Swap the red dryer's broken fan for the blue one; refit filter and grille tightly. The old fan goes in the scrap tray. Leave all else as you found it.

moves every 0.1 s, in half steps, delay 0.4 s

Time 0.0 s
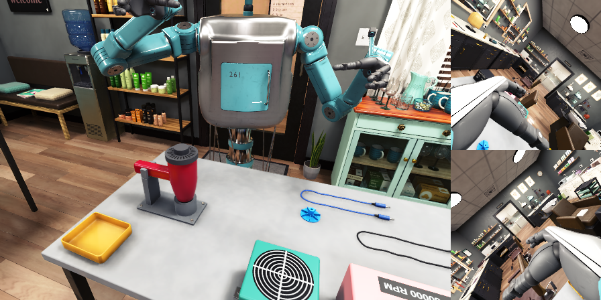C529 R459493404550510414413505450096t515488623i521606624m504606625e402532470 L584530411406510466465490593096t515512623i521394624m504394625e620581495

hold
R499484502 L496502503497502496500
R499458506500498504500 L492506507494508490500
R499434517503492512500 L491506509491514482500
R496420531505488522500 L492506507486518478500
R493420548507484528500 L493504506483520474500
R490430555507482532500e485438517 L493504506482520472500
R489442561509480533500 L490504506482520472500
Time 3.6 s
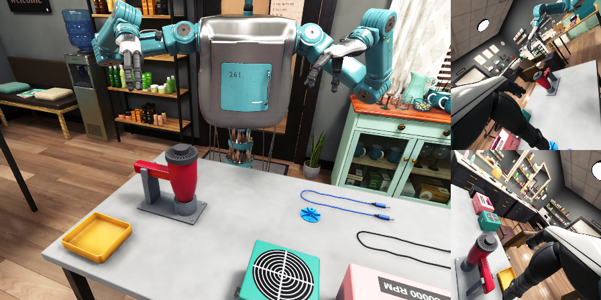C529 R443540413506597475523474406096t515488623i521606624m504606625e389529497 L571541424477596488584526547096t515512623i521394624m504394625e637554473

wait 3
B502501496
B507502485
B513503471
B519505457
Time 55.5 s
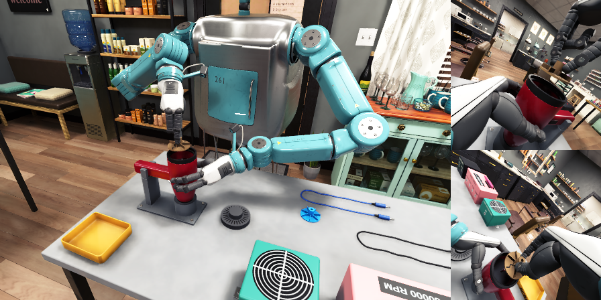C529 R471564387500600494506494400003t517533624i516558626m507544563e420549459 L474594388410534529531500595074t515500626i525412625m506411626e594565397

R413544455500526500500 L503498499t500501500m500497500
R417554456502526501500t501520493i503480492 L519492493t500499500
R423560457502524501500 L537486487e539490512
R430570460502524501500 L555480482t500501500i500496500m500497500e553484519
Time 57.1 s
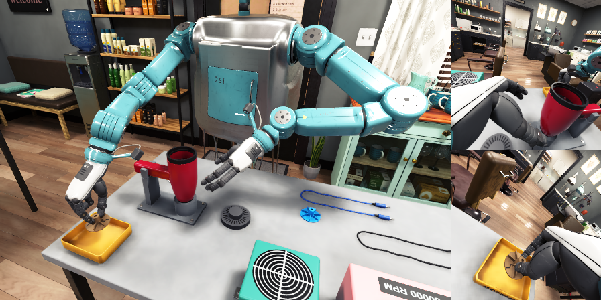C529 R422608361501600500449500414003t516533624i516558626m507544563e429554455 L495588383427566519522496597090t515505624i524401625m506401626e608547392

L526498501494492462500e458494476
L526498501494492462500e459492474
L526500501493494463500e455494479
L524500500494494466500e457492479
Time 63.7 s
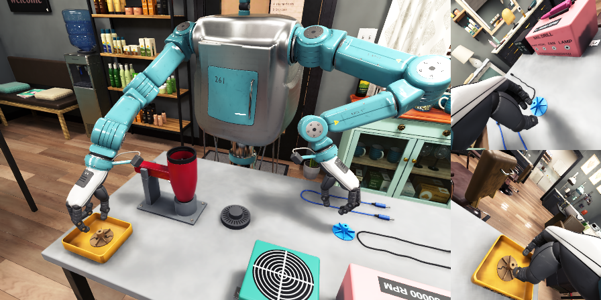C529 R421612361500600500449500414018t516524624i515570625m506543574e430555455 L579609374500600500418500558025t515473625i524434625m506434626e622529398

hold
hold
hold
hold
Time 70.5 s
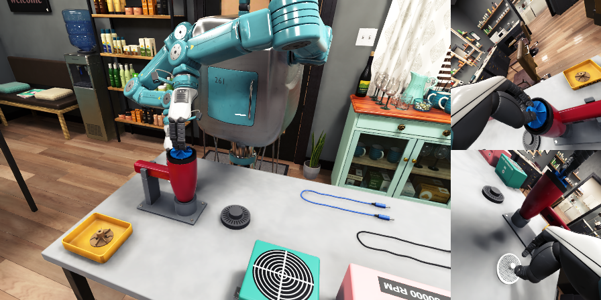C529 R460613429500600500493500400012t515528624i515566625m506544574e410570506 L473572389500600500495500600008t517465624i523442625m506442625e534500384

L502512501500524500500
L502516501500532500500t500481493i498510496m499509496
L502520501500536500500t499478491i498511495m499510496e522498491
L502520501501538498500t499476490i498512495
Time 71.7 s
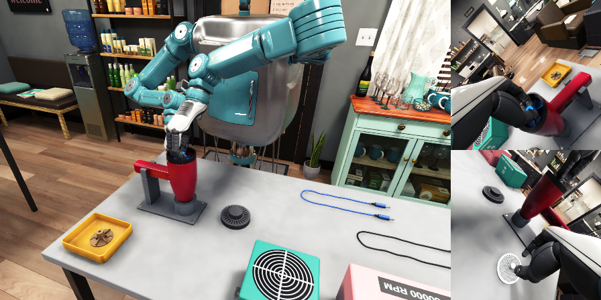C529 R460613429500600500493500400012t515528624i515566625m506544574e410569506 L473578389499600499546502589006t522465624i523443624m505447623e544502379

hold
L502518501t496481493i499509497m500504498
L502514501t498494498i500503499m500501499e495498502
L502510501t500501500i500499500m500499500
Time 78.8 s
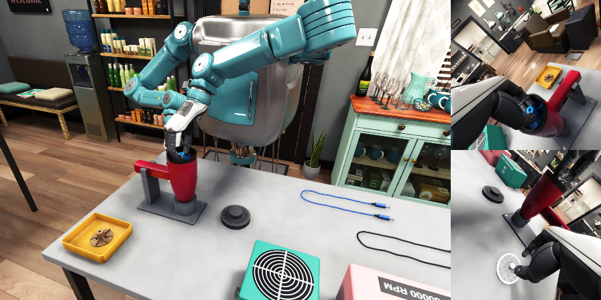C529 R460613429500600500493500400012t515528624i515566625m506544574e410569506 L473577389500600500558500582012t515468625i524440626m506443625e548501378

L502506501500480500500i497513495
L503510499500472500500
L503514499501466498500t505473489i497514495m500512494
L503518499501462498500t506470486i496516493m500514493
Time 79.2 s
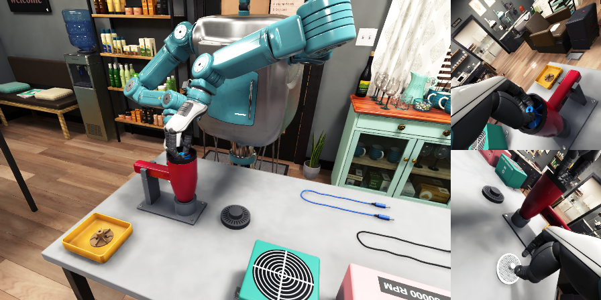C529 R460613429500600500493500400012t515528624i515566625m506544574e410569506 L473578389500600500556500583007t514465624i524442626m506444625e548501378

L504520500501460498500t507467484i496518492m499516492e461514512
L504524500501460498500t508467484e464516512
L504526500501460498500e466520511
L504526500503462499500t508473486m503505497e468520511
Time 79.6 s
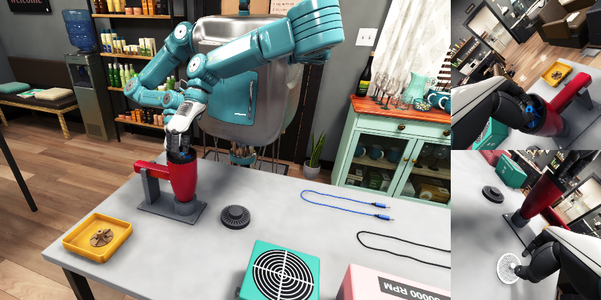C529 R460613429500600500493500400012t515528624i515566625m506544574e410569506 L473578389499600500538501592007t513464624i525443625m506443624e544502379

L505528498504462497500e471522510
L505530498504460495500
L505532498504462495500t509475488i492519493m500507497
L504532497504466495500
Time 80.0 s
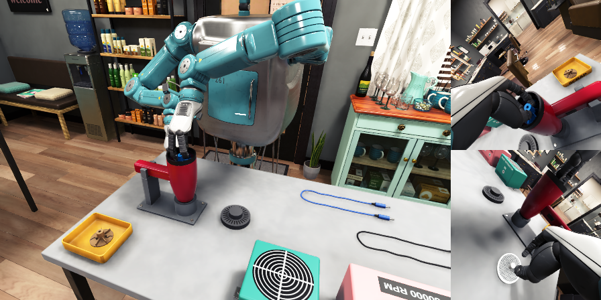C529 R460613430500600500493500400012t515528624i515566625m506544574e410570506 L473579389498600499511502599000t510457621i527442625m503454620e537504382

L504530497504474497500
hold
hold
L502526496
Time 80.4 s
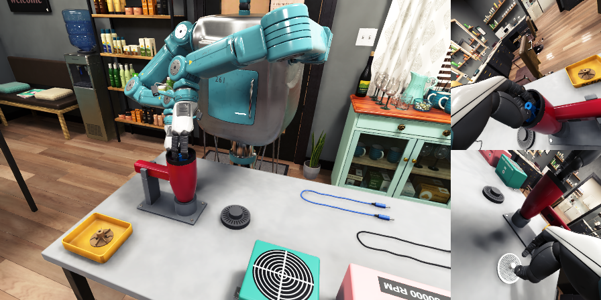C529 R460613430500600500493500400012t515528624i515566625m506544574e410569506 L474579389499600499485501599000t511456620i530441626m506452621e532506384

hold
hold
L502520496t506481491i491516494m499506497
L501514498t502493498i497505499m500502499
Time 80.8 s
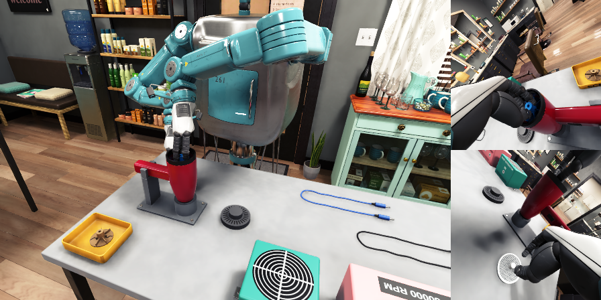C529 R460613430500600500493500400012t515528624i515566625m506544574e410569506 L474580389499600499476501597000t511456621i530442626m506452621e530508385

L501510498t500501500i500499500m500499500
L503506499t501502500m500498500
L503500499t501502500i500498499m500497500
L501494498t500501500i500498500m500498500
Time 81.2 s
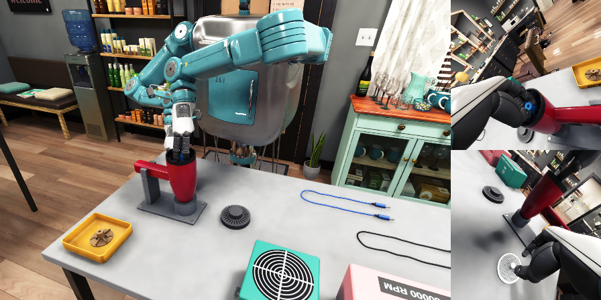C529 R460613429500600500493500400012t515528624i515566625m506544574e410569506 L474580389499600499476501597000t510456621i530442626m506452621e530508385

L497482496t500504500i499495499m501493501
L495468496t502505501i496497499m501492502
L497472496t503506502i493499499m500491503
L498486499t503505502i494501500m500493503
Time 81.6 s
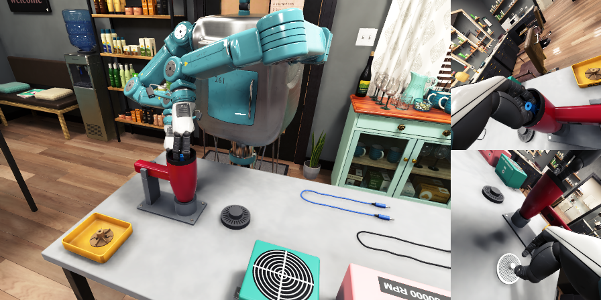C529 R460613429500600500493500400012t515528624i515566625m506544574e410569506 L474580390500600500476500597000t511460622i531439626m506450621e530508385

Li496502500
Lt501502501m500498501
L500500500
hold
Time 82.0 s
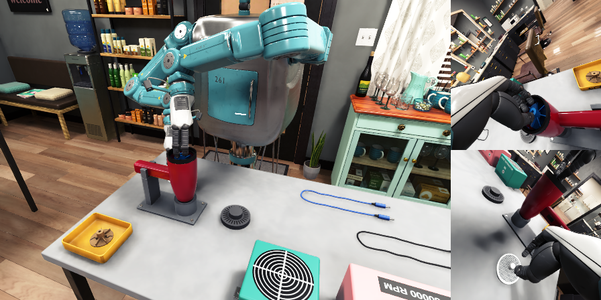C529 R460613429500600500493500400012t515528624i515566625m506544574e410569506 L473575389500600500476500597012t513465623i526436625m507441624e530505385

hold
L500490500t501506500i500495500m500494500
L500482500t501512500i500489500m500489500
L501484507t500515500i500486500m500486500
L501492516t500511500e496490505
L500498524e489490508
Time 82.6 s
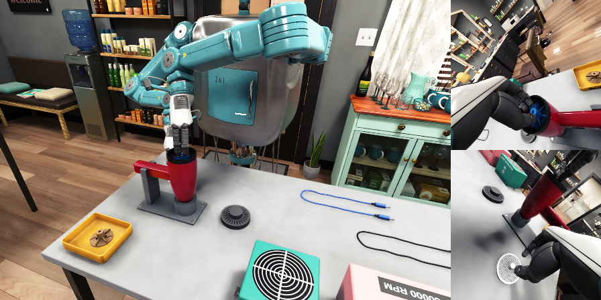C529 R460613429500600500493500400012t515528624i515566625m506544574e410569506 L473574389500600500476500597016t515468624i524438625m507438625e530505385

L500500529
L500500529
L500500524
hold
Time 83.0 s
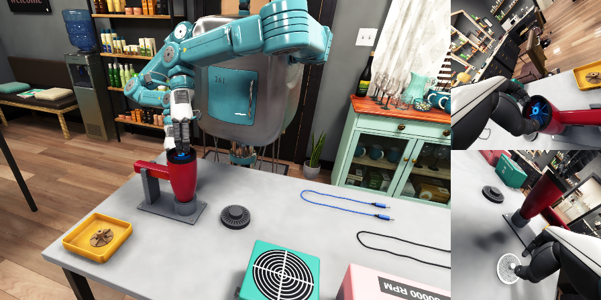C529 R460613429500600500493500400012t515528624i515566625m506544574e410569506 L473571391500600500476500597044t515482624i524424625m507424625e530503385

hold
L500500500
hold
hold
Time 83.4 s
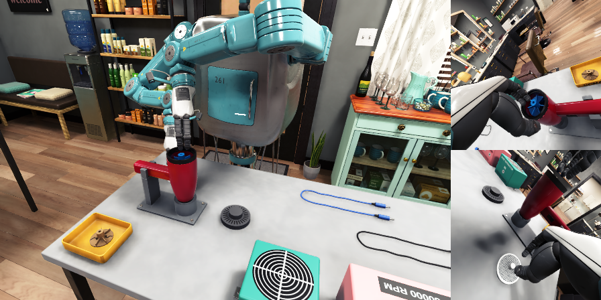C529 R460613429500600500493500400012t515528624i515566625m506544574e410569506 L473571396500600500476500597046t515484624i524423625m507423625e528503387

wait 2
L499510502
L498516504
L498518504
L500514500
L502510501
L502510501
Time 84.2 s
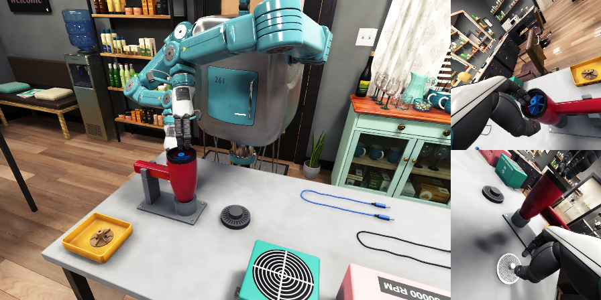C529 R460613429500600500493500400012t515528624i515566625m506544574e410569506 L473572397500600500476500597046t515484624i524423625m507423625e527503387

L502512501
L504516502
L504518502
L504522502i500498501
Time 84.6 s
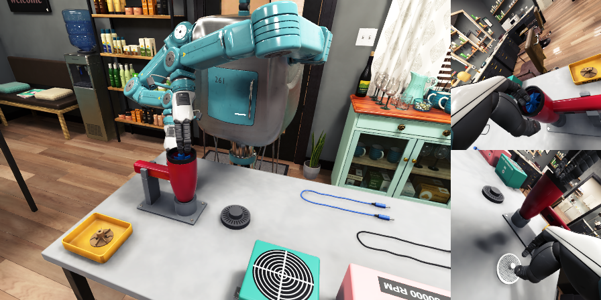C529 R460613429500600500493500400012t515528624i515566625m506544574e410569506 L473575397500600500476500597046t515484624i524423625m507423625e527505387

L503526504
L505530504i500497502
hold
Li501496502
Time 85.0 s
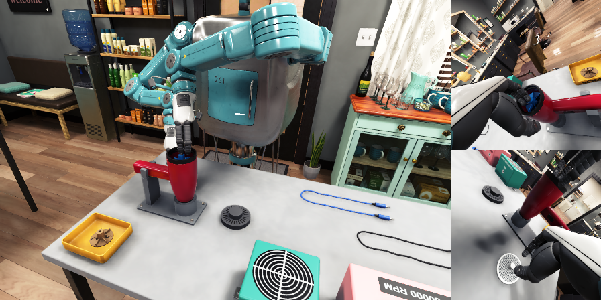C529 R460613429500600500493500400012t515528624i515566625m506544574e410569506 L473576397499600499476501597045t515484624i524424624m507423625e527506387

hold
hold
L504532502i500496502
L504536502i500495502
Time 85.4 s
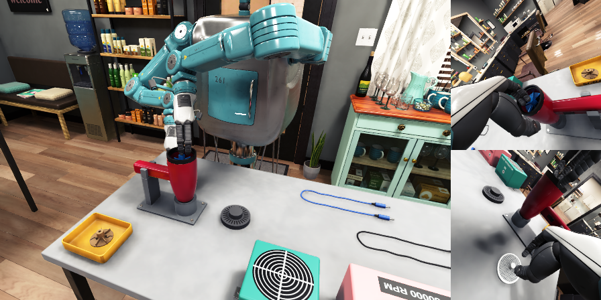C529 R460613430500600500493500400012t515528624i515566625m506544574e410569506 L473576397499600496476503597045t515484624i524424625m507423625e526506387

L505540503
L505542503
L505540503i501494501
hold
L504540502
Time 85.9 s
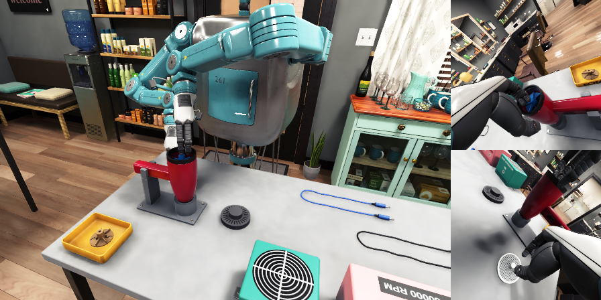C529 R460613430500600500493500400012t515528624i515566625m506544574e410569506 L473576397498600495476504597045t515484624i524424625m507423625e526506388

hold
Li500496501
hold
Li500497501
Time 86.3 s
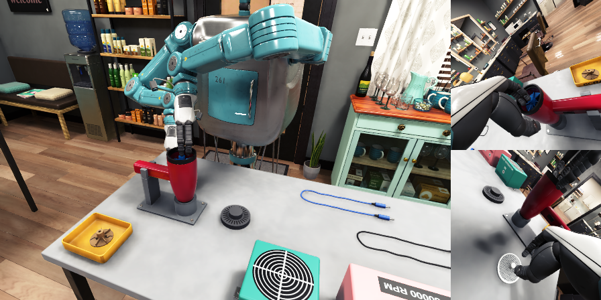C529 R460613430500600500493500400012t515528624i515566625m506544574e410569506 L474577397498600495476505597046t515484624i524422625m507423625e525506388

L505538503
L505540503
L505542503i500498502
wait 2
Li500499502
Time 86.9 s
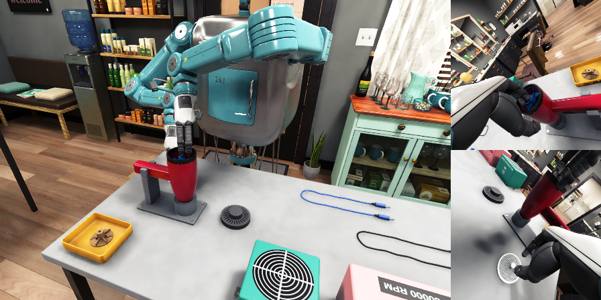C529 R460613430500600500493500400012t515528624i515566625m506544574e410569506 L474577397498600494476505597047t515484624i524421625m507423625e525507388

Li500499501
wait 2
R496516494 L504530502
R494532493 L502516501
R495540496 L501502498i499500501
R499536497501500498500 L501488498
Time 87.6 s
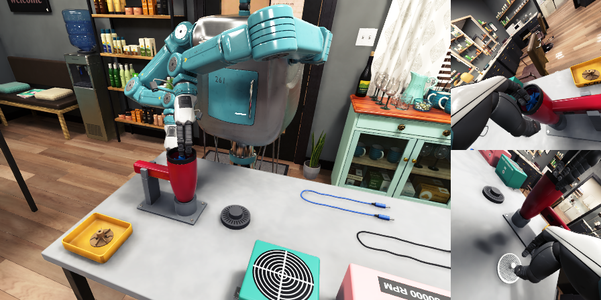C529 R460613430500600500493500400012t515528624i515566625m506544574e410569506 L474577397498600493476506597047t515484624i524422625m507423625e525507388

R501530498 L501474498
R500522500 L500464500i500501500e509474500
R499512502 L500476500i500501499
hold
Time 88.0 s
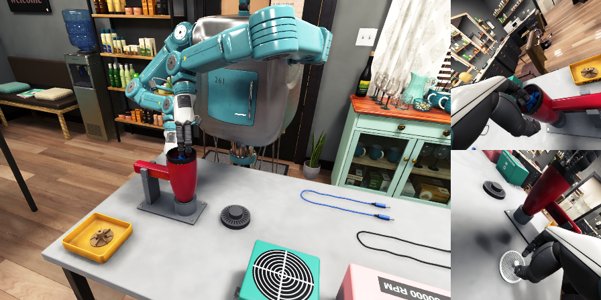C529 R459619429500600500493500400012t515528624i515566625m506544574e411571507 L474577397500600498476502597047t515484624i524421626m507423625e526506387

hold
hold
hold
Rt500504500i500496500 L512488494t500505500i500495500m500494500
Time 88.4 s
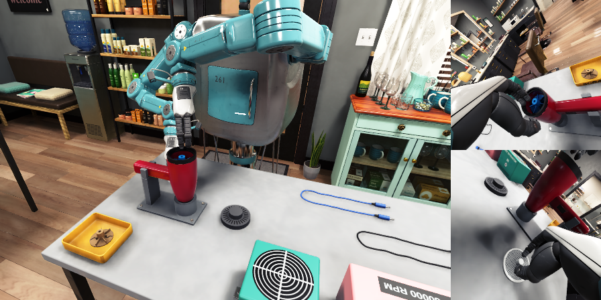C529 R459622429500600500493500400012t515528624i515566625m506544574e412571508 L474571397500600500476500597046t515484624i523422626m507423625e527503387

R500502500 L528482487500502500500t500511500i500489500m500488500
Ri500496500 L556500476500504500500t500516500i500484500m500484500
Rt500503500i500496500 L577530468500506500500t500518500i500485500m500482500
Rt500503500i500496500 L586554463501508498500t500517499i500485500m500483500
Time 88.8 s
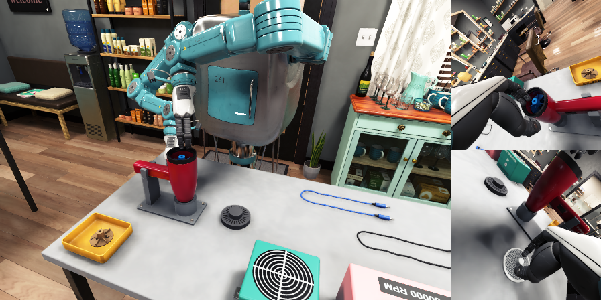C529 R459622429500600500493500400012t515528624i515566625m506544574e412571508 L474571397500600500476500597047t515484624i523422625m507423625e527503387

Ri500496500 L583566464501510498500e572522470
Rt500503500i500496500 L575574467500510500500t500506499i500494499
R500496500t500499500i500499500 L570580469500508500500
R500480500t501506499i501494498m500500499 L564588473500508500500
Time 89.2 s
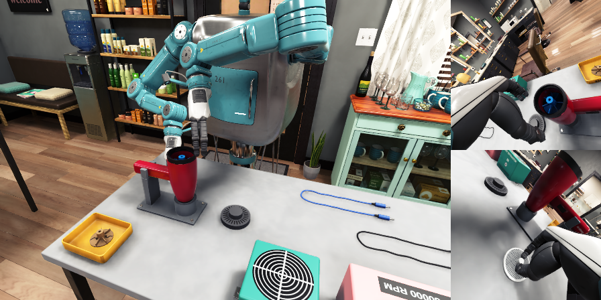C529 R459623429500600500493500400005t515532624i516561625m506544574e412571508 L486573392500600500479500598083t515502625i523405626m507404626e538502382

R500456500t501512496i502488495m500500497e486488487 L556594476500508500500
R502428496500498500500t502516494i503485494e481480475 L542592482500508500500e537564493
R504406491500496500500m500500497 L527584489500506500500e532576497
R507396481500494500500t502516495i503485495m500500497 L514564493498504499500e526570501
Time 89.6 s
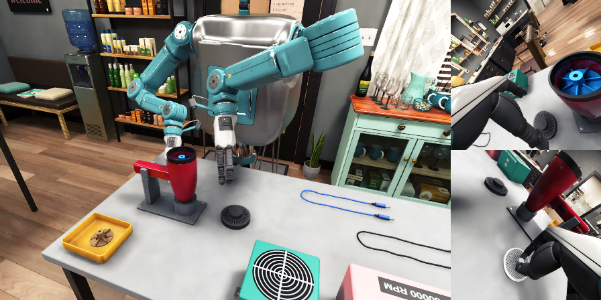C529 R459622429501600500493500400003t515533624i516559626m506544574e412571508 L502589385500600500486500599096t515511623i523398625m507396626e552508376

R510396474500494500500i502485494m500500497 L506544496
R513398464500494500500t502515495m500500497 L501522498
R514400456502494501500m500500497
R517404446502494501500
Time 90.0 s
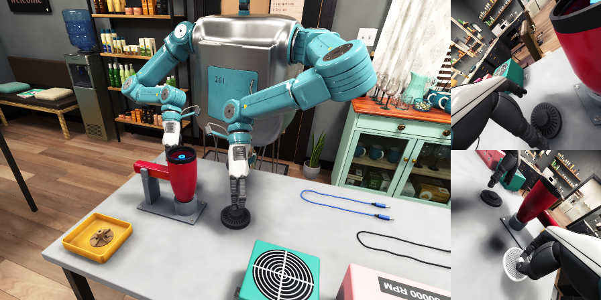C529 R460606428500600500495500400000t515535623i517557625m506544571e408568504 L510607382500600500491500600096t515511623i523398625m507396626e561521374

R519410441500496500500m500500497 L500500500
R524416434500496500500
R526424426500494500500
R529434416500494500500m500501498
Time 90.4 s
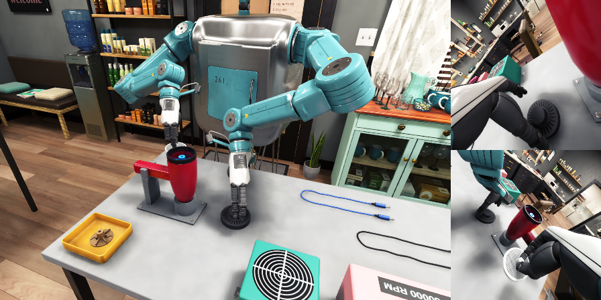C529 R462584420500600500500500400000t515535624i516557625m507544567e408562489 L510611381500600500492500600096t515511623i523398625m507396626e562528375

R530450413498494499500
R529484421
R523516433497498501500
R513534459
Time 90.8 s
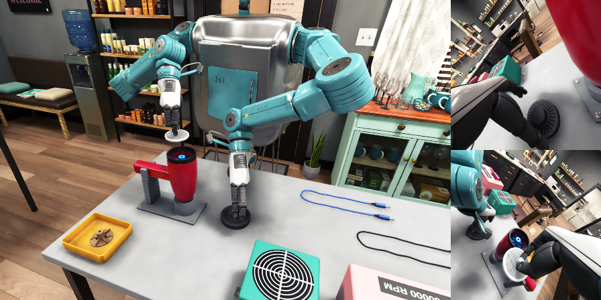C529 R467567405500600501503501400000t515535624i516557625m507544565e413554470 L510611381500600499492501600096t515511623i523398625m507396626e562528375

R503536484498498499500
R498526499e494508508
R499510502
hold
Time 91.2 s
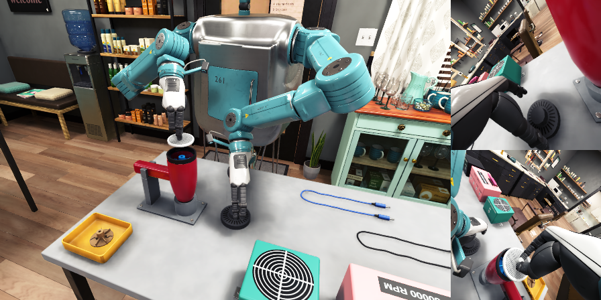C529 R473565390500600501506501400001t515535624i516557625m507545563e421549458 L510611381500600500492500600096t515511623i523398625m507396626e562528375

hold
hold
hold
hold
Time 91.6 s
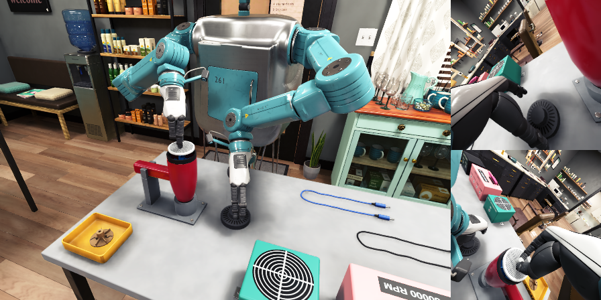C529 R473569389500600500507500400001t515535624i516557625m507545563e421550458 L510611381500600500492500600096t515511623i523398625m507396626e562528375

R497502501489500499500
R497504501478500499500
R496504503472500498500
R498504504472500498500
R498504504472500498500
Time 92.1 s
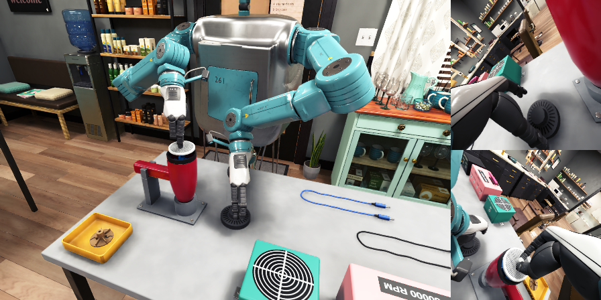C529 R473569389500600499507499400001t515535624i516557625m507545563e421550458 L510611381500600500492500600096t515511623i523398625m507396626e562528375

R498506504475500497500
R498510504484500497500
R498510504
R500508504t503515495m500500499
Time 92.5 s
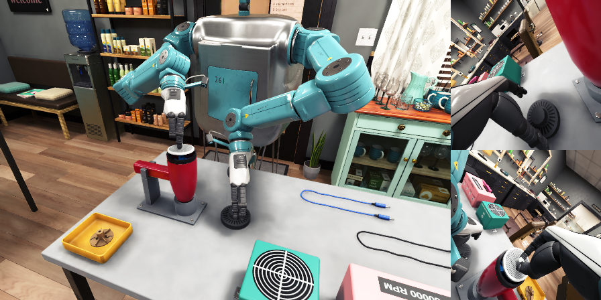C529 R472570389502598480507480402001t515535624i516557625m507545563e418555465 L510611381500600500492500600096t515511623i523398625m507396626e562528375

R501506507
R501502507504500500500
R500502504510500502500
R499502497519500502500
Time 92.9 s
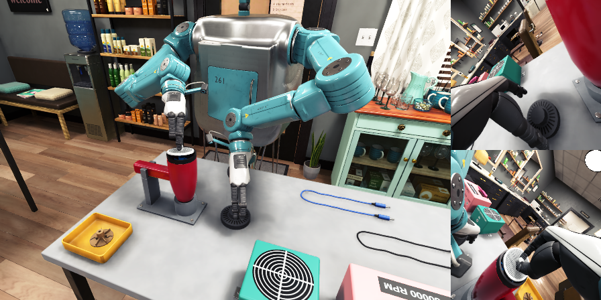C529 R472571389503595470506470405001t515535624i516557625m507545563e417560470 L510611381500600500492500600096t515511623i523398625m507396626e562528375

R499504493528500502500
R501506489532500502500
R501508489530500503500t502510497i502491497
R499514493519500502500t501506498i500495498
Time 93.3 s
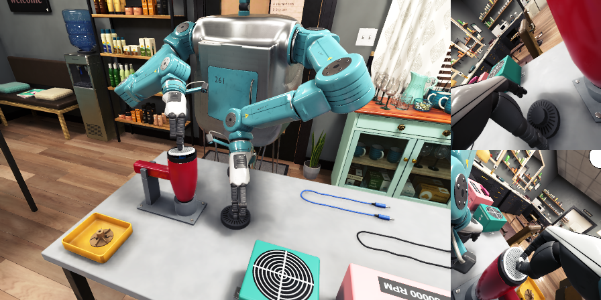C529 R472572390502597475506475403001t516535624i516557625m507545563e417559470 L510611381500600500492500600096t515511623i523398625m507396626e562528375

R498520495511500501500t502508498i501493498
R499522497t501509497i501490497
R499522497504500500500t501511497i502488496
R498526499t501513496i502487495
